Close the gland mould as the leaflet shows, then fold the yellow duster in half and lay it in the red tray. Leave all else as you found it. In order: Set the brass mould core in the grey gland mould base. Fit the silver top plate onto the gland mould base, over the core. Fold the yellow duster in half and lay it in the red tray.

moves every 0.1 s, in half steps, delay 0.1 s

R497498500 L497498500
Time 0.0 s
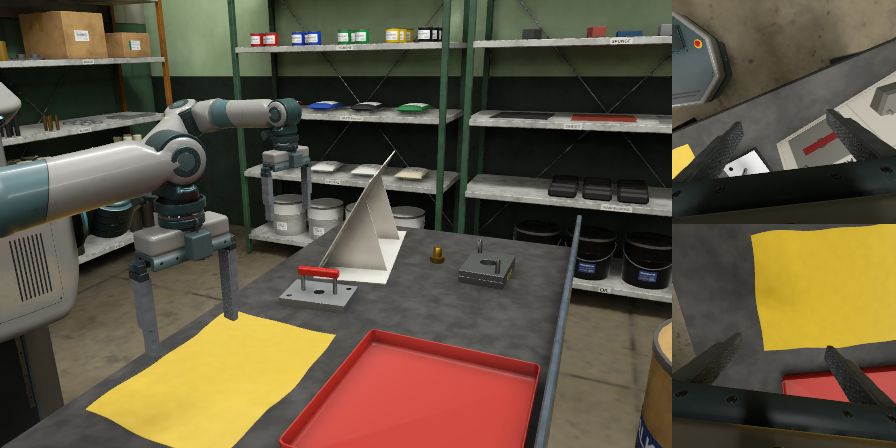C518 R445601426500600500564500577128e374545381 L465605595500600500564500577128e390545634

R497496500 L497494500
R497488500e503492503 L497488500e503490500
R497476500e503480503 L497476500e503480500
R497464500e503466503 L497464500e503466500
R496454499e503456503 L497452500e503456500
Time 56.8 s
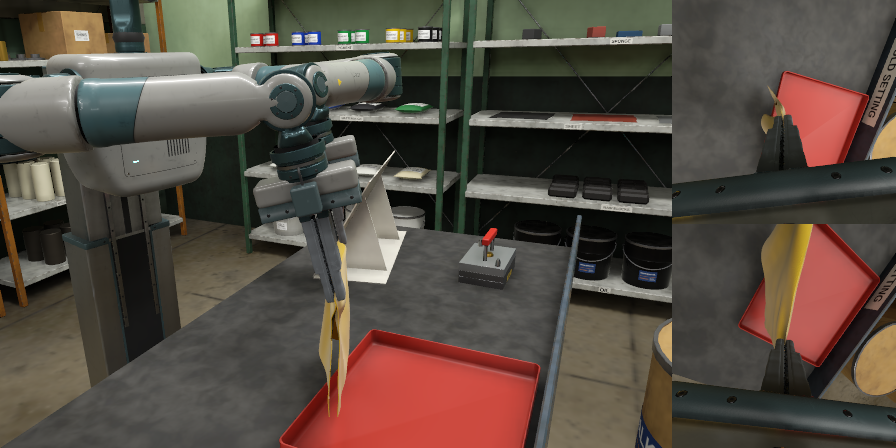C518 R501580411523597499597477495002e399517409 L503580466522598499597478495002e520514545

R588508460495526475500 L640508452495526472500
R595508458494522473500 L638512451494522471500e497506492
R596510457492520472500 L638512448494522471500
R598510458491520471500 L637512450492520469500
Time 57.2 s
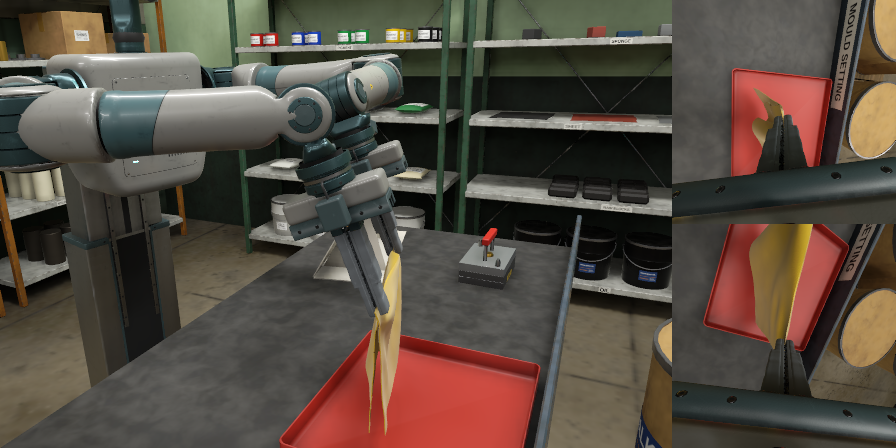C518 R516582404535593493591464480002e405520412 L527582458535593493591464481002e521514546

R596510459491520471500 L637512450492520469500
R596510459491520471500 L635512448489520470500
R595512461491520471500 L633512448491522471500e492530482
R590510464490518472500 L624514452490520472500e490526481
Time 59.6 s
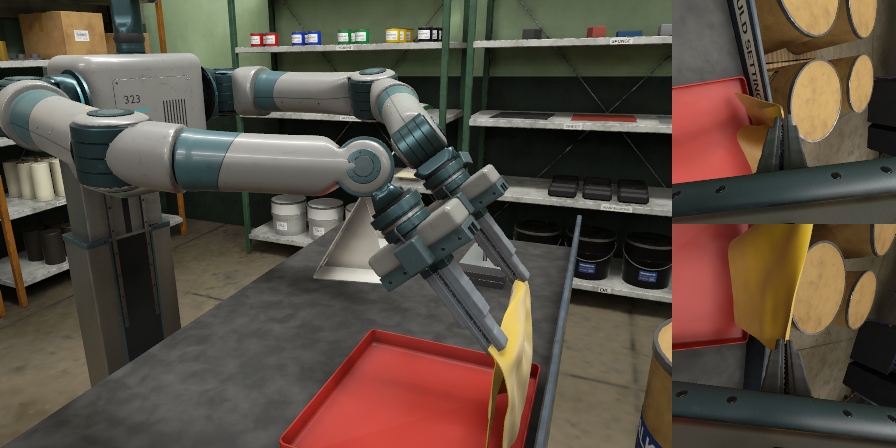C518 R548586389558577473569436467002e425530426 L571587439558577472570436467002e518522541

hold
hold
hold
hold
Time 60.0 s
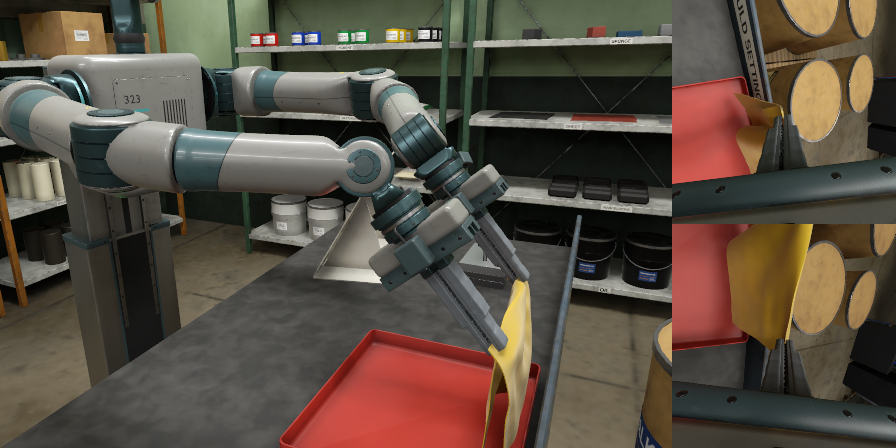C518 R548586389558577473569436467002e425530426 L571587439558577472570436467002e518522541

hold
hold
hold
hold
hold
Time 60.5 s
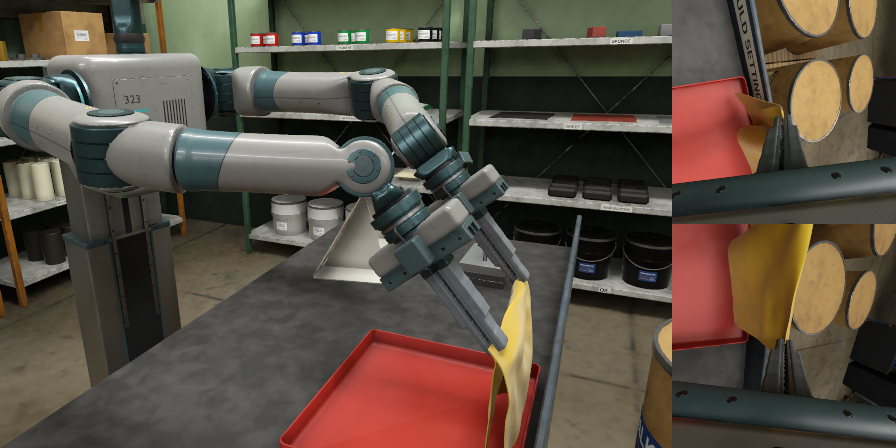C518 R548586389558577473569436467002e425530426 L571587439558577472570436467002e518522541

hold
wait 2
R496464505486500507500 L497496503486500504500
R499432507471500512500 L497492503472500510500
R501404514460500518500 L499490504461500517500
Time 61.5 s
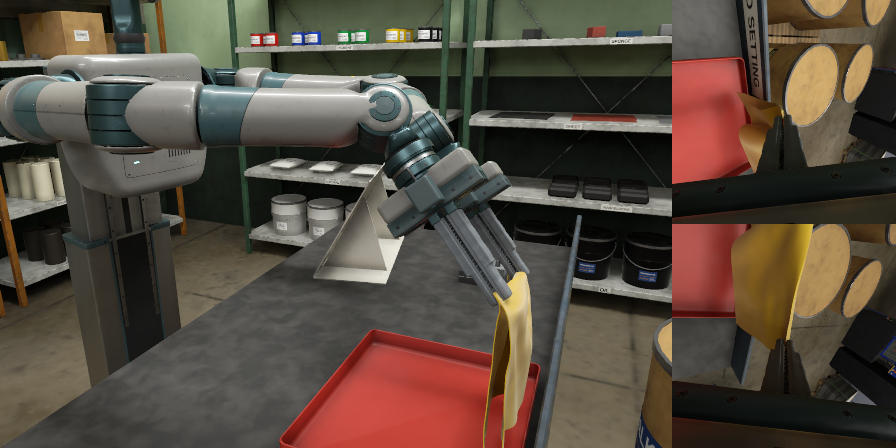C518 R549570392549574453577438483002e430517431 L571585439549574453577438483002e525526555

R501464508 L497494500
hold
hold
R496498499500500500500 L497498500500500500500
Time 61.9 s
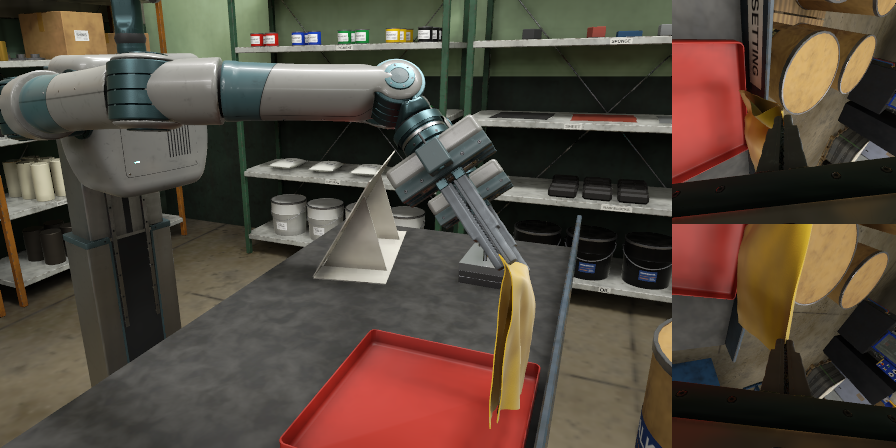C518 R550562394545570444580441491002e434512436 L571584439545570444580441490002e528529561

R496498502
hold
hold
hold
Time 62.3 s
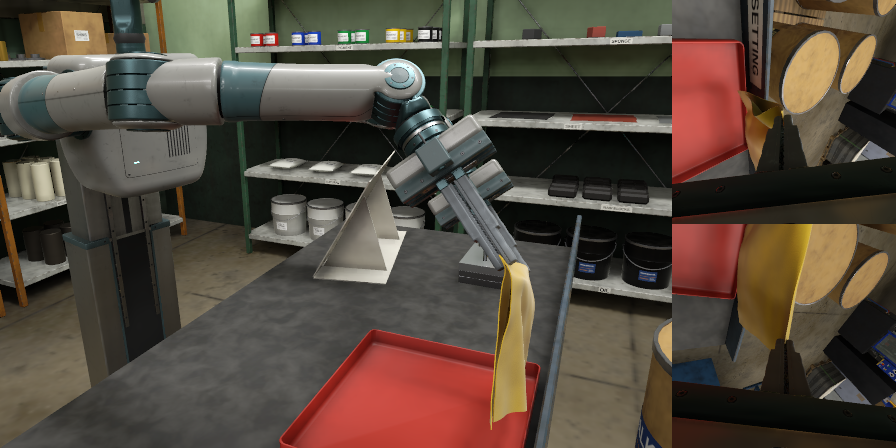C518 R550562394545570445580441491002e434512436 L571584439545570444580441490002e528529561

R493500499
hold
hold
hold
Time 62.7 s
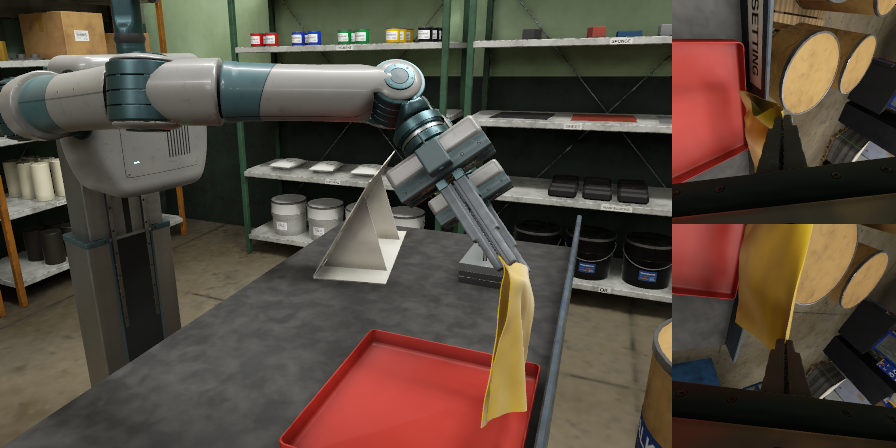C518 R550562394545570444580441491002e434512436 L571584439545570444580441490002e528529561

hold
hold
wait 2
R496502499501500498500 L496498502501500498500
R492528491514500493500 L496500502512498495500e489486467
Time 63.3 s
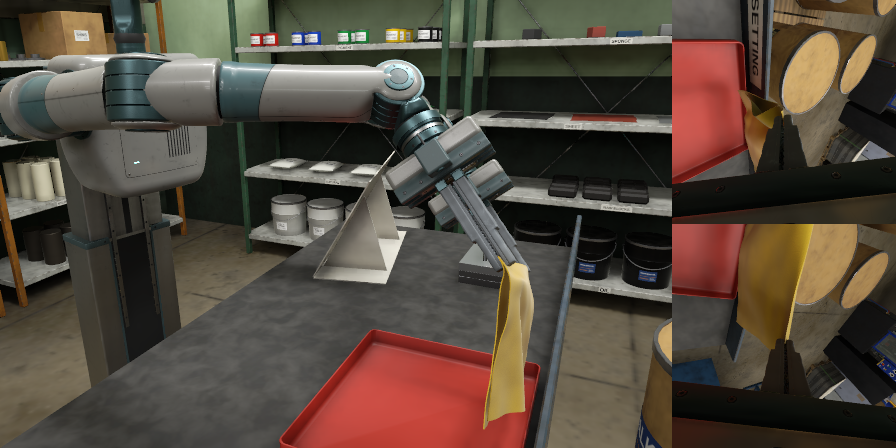C518 R550562394545570445580441491002e434512436 L571584439545570444580441490002e528529561

R489556482526500488500 L496504499526498488500
R487582475537500482500 L496504499539498483500
R487592478541498480500 L495506496543500482500
R489594482542498479500 L496506499544500480500
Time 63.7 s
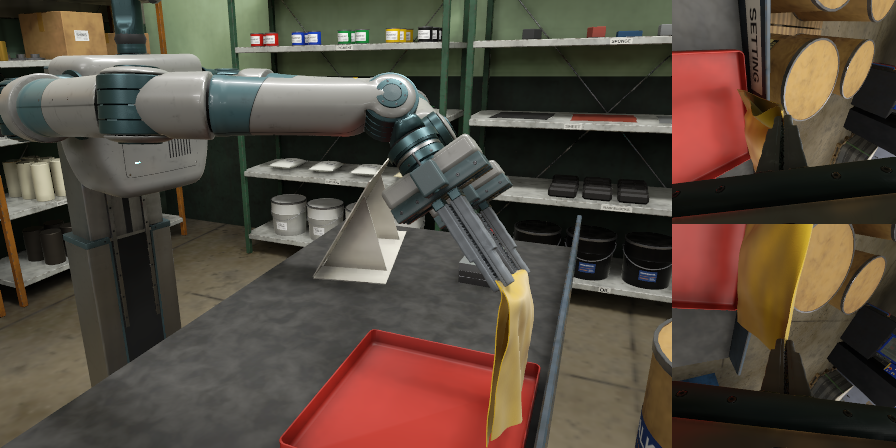C518 R549570392548574453577439483002e431518432 L571585439549574453577439484002e525526555

R491588492540500482500 L496504502540500482500
R494560498529500485500 L496502505527498487500
R496530502 L498498506515498492500
hold
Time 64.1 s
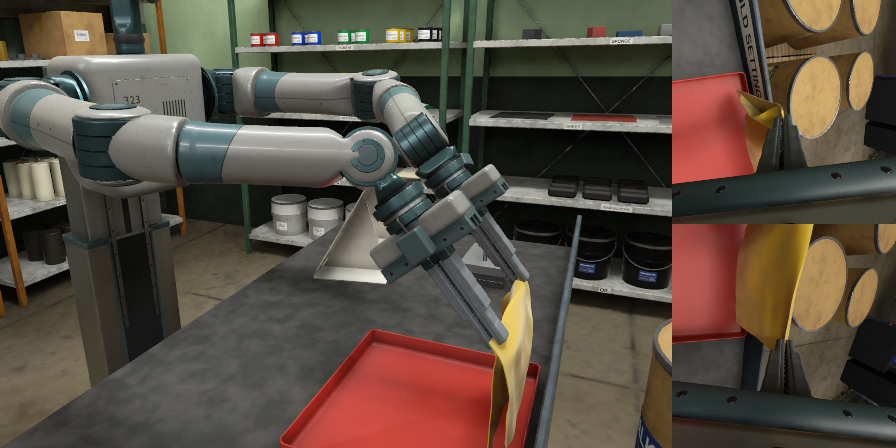C518 R548585389557577471570436469002e425529426 L571587438557577470571436469002e519523543

hold
hold
L499498502
hold
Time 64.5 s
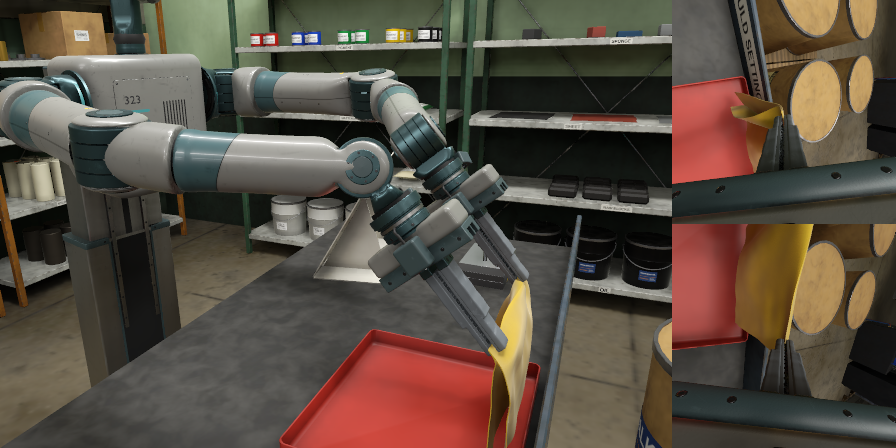C518 R548586389558576473569435468002e424530426 L571587439558577473570436468002e518523541

hold
hold
hold
hold
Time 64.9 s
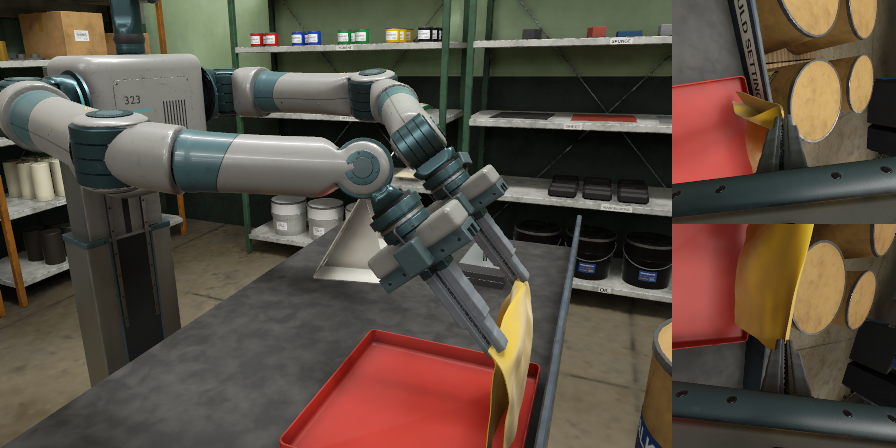C518 R548587389558576473569436468002e424530426 L571587438558577472570436468002e518523541

hold
hold
hold
hold
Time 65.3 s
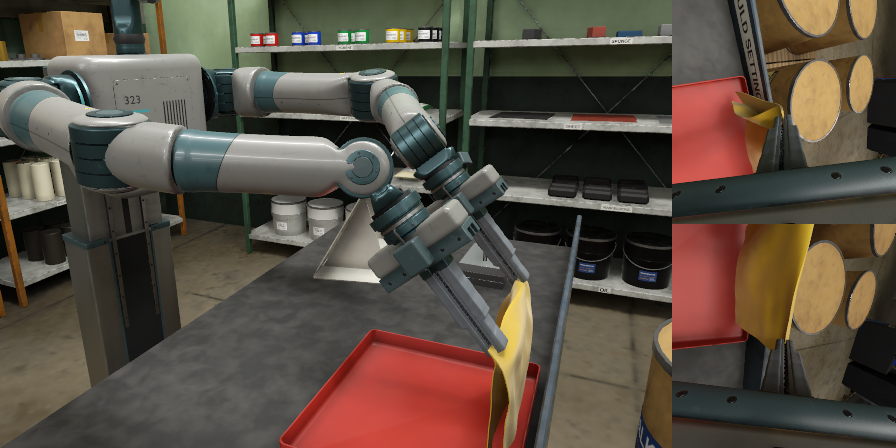C518 R548587389558576473569436468002e424530426 L571587439558577472570436468002e518523541

hold
hold
hold
R480522511500502500500 L484522510
R463548518e472520478 L467548516500502497500
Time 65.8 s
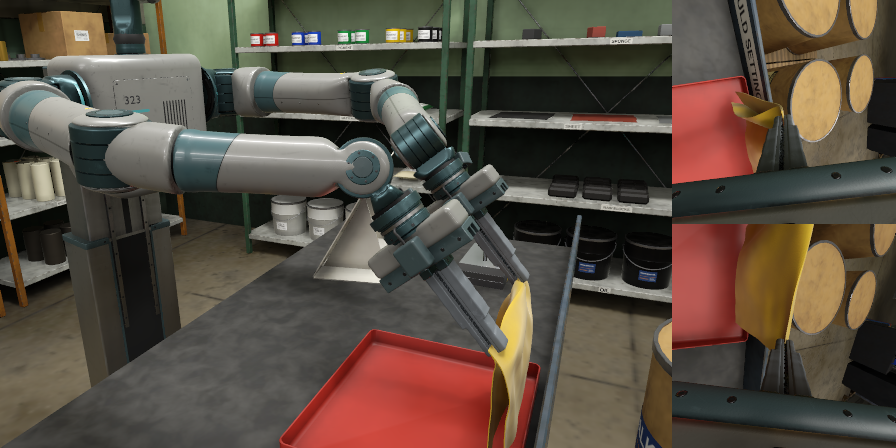C518 R548587389558576472569435468002e424530426 L571587439558577472570436468002e518523541

R442572527 L448572526
R433576531 L436578531
R423578536501500498500 L426580536
R420578539 L420580537501500498500e505540518
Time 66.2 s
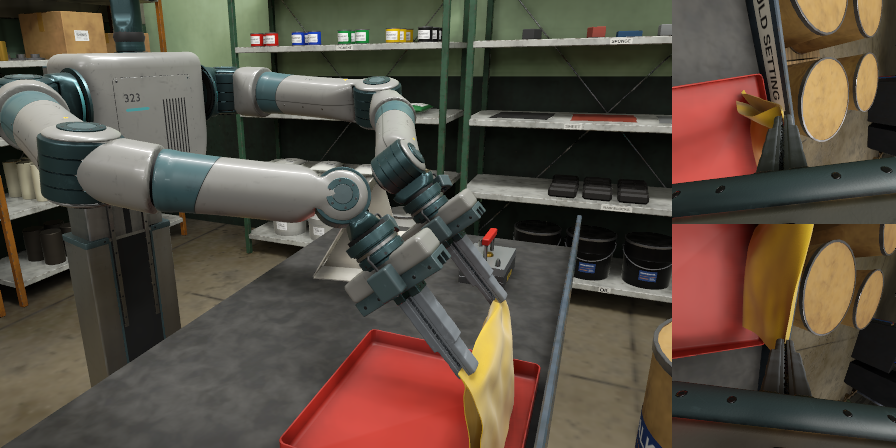C518 R539598393558576472569435467002e416533419 L562599443559576472569435468002e520527545

R419578538 L419578538500500497500e502540510
R419578538498500499500 L419578538e501542511
R419578538 L419578538e498548509
R418580540 L420578539e495552503
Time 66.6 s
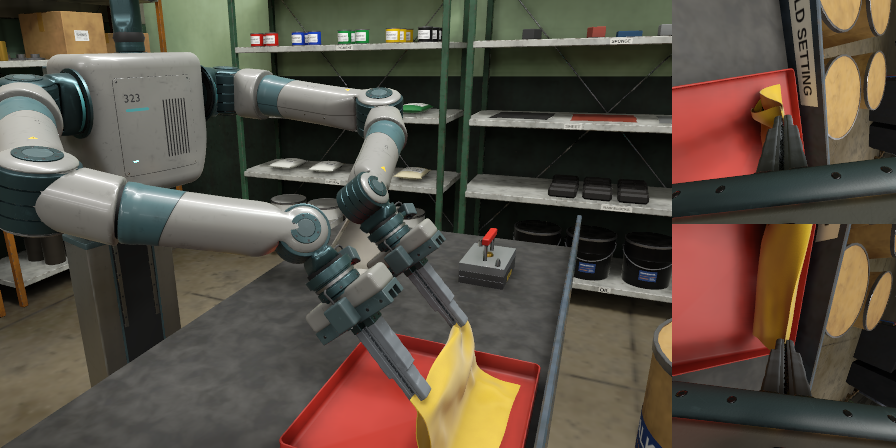C518 R525612400559575471568434467002e404540413 L549612449560575471568434468002e522533548

R419578538501500498500 L419578538500500500500e492554501
R422576538 L422578538498500499500e490554499
R423574536500500497500 L423576536
R429568533 L429570533
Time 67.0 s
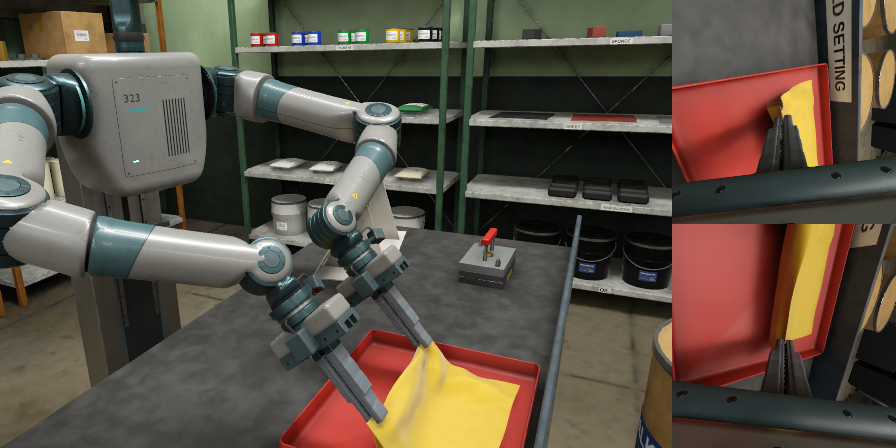C518 R512626406560575472568434467002e393549409 L536626455560575471567433468002e521542549

R441556528 L442554527
R459538520 L458540521
R478522513 L477522514
R491508508
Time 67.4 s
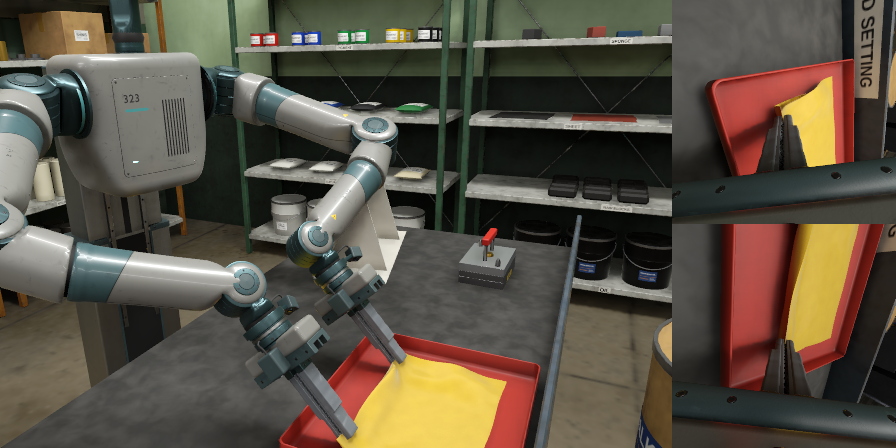C518 R503635410560574471567433468002e385556408 L526636460560574471567433468002e519550549

hold
hold
R499498502
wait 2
R502498501
L502498501
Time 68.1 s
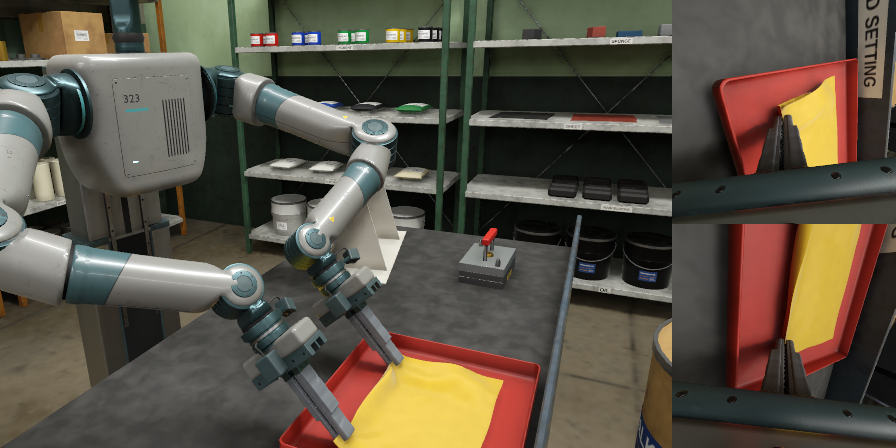C518 R502636411560574471567433468002e384557408 L526636460560575471567433468002e519551549

hold
R502498501
hold
hold
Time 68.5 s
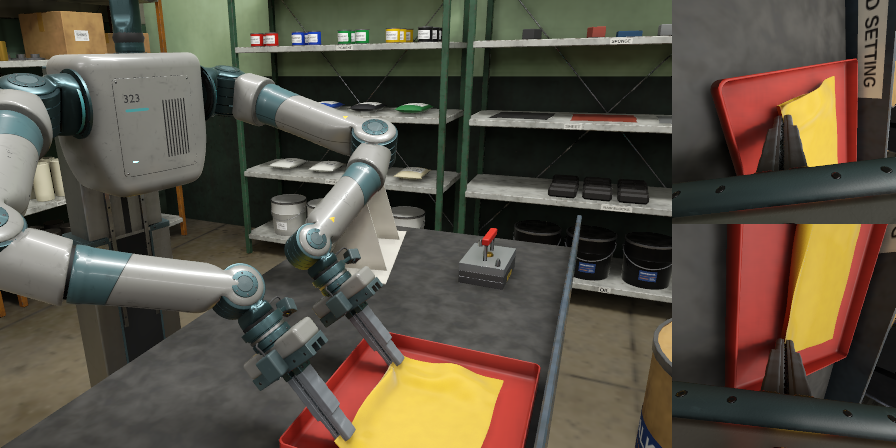C518 R502636411560574471567433468002e384557408 L526636460560575471567433468002e519551549

hold
R497498503500500500518 L499496502498500499518
hold
hold
hold
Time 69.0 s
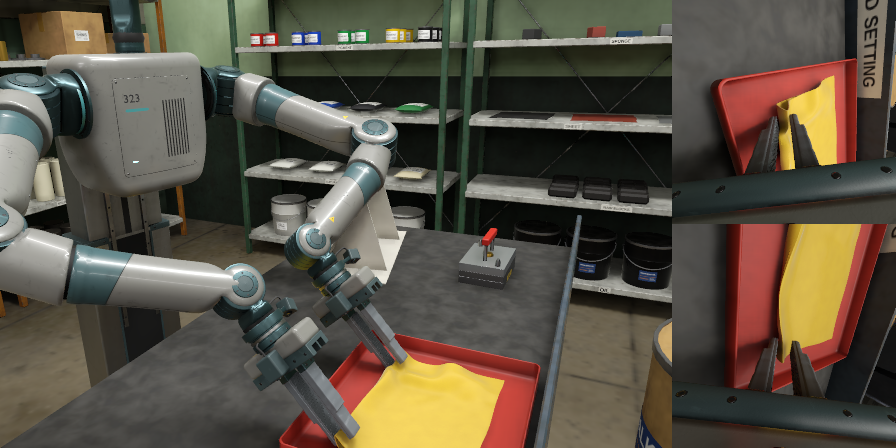C518 R502636411560575471567433468020e384557408 L526636460560574471567433468020e519551550

R493484505 L492486506
R481460510 L480462511
R467432516500500500540 L466434518500500500540e510462501
R456414523 L456414523e513450501
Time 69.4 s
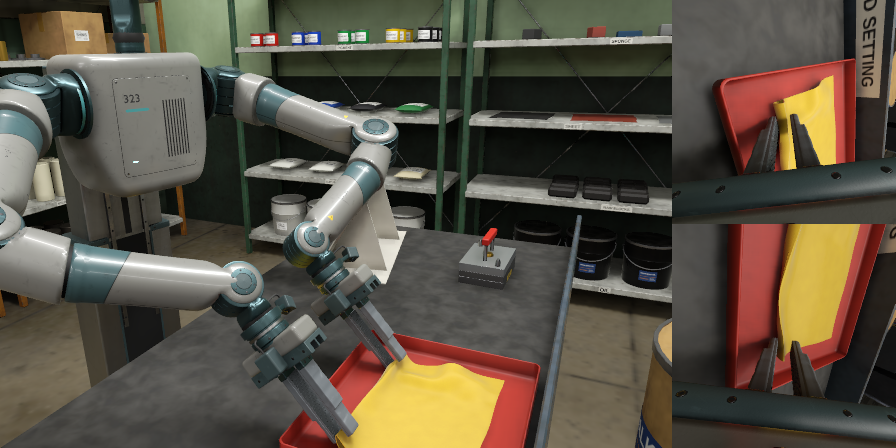C518 R501634411560574471567433468020e383556408 L525634461560574471567433468020e519550550

R449402525 L451404526e511442496
R448400526 L449400528e510446498
R451398523 L451398526e507446495
R452400525 L452400525
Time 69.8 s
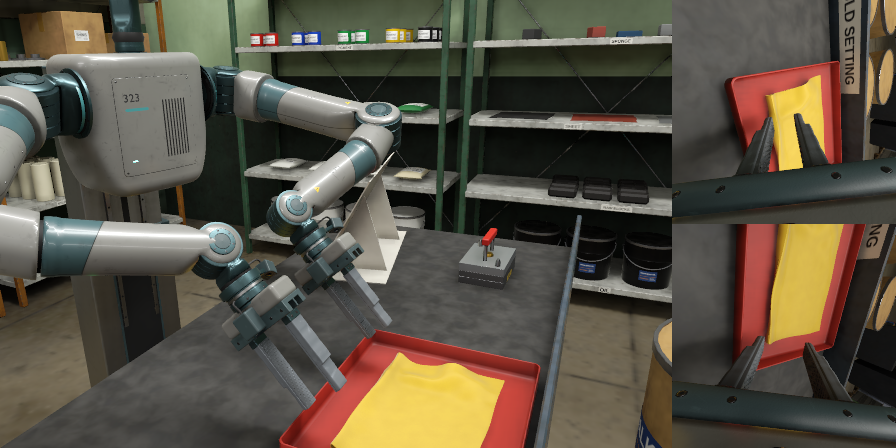C518 R493619415560574471567433468060e376548404 L517619464560574470567433468047e522541550

R456410523 L456410523
R464424519e481456489 L464426519
R475448513 L475450513
R488472508 L488472508
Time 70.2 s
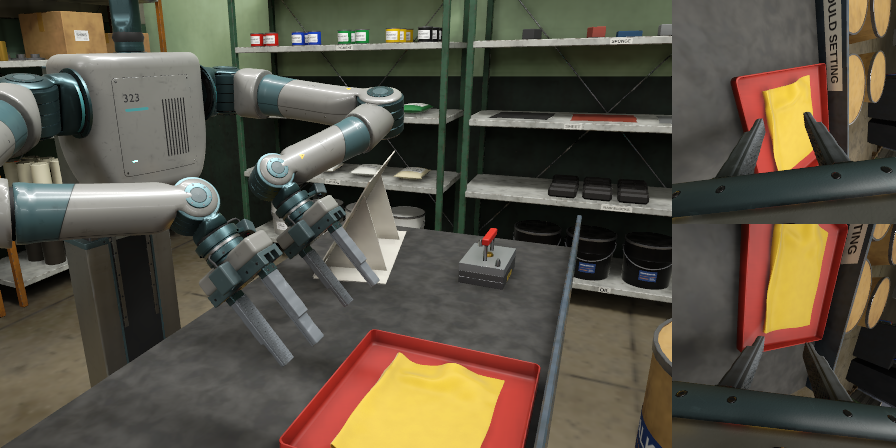C518 R486603419560574471567433468060e370540401 L509604468560574470567433468060e523532550

hold
hold
hold
hold
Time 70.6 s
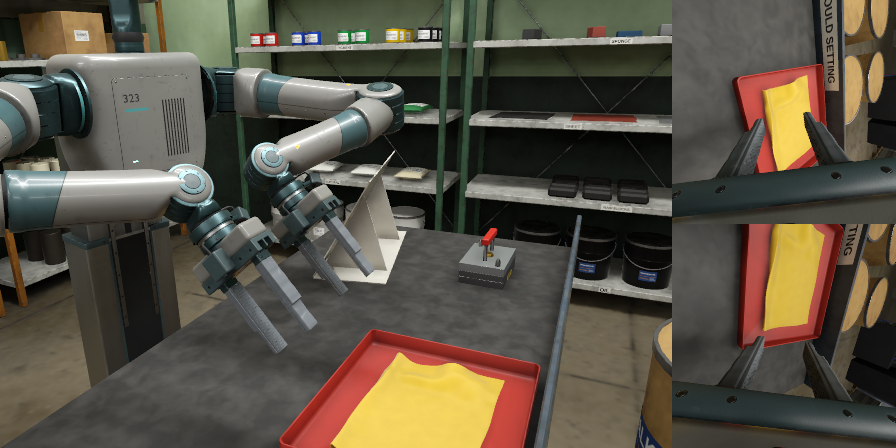C518 R484600419560575471567433468060e369538400 L508600469560574471567433468060e523531550

hold
hold
hold
hold
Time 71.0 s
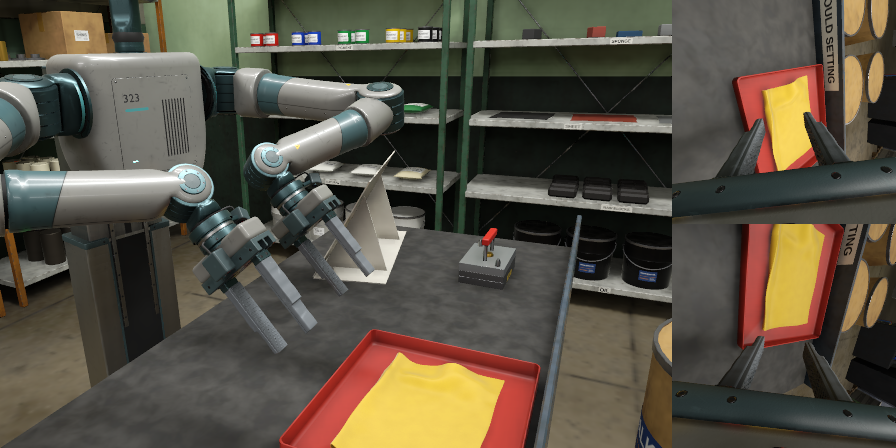C518 R484600419560575471567433468060e369538400 L508600469560574471567433468060e523531549

hold
hold
hold
